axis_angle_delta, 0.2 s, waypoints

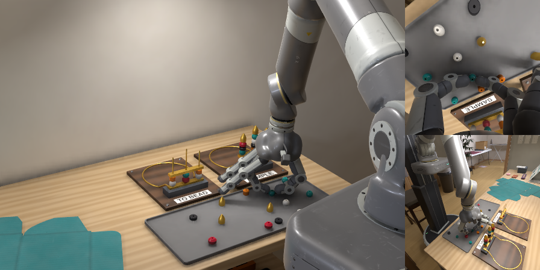R 573 -286 15, 3 4 -100, 65 76 5, 10, tips 0 -18 158, 30 125 157, 0 15 160, -30 125 157. Camera -307 724 782, 68 -60 -42, -65 -76 3

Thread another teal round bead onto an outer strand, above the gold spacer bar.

position: 0.0 0.0 0.0; rotation: -0.91 -0.38 0.16 0.3; gripper: 0.7; thumb: 0.0 0.1 -0.1; index: 0.0 -0.6 0.6; middle: 0.0 -0.1 -0.1; ring: 0.0 -0.3 0.3
